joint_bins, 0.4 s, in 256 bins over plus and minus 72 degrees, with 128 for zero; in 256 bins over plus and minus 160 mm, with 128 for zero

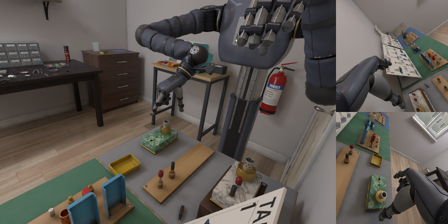R joints 71 32 -95 117 32 -97 110, 491 -105 129, 4 0 -100, 92 -40 3, 72, tips 15 -12 123, 15 106 123, 6 43 74, -10 40 66, -21 39 59. L joints 58 13 -19 105 17 -111 23, 610 165 388, 17 0 -99, -99 0 -17, 96, tips 15 12 123, 21 -106 124, 4 -106 125, -13 -107 122, -28 -104 102. Torso joints 803. Camera 940 250 404, -71 -56 -44, -64 76 7

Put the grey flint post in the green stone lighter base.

129 109 132 101 132 131 124 114 128 142 129 128 112 129 128 128 128 128 128 128 128 128 128 128 128 128 128 128 128 128 255 128 128 128 128 128 128 128 128 128 128 128 128 128 128 128 128
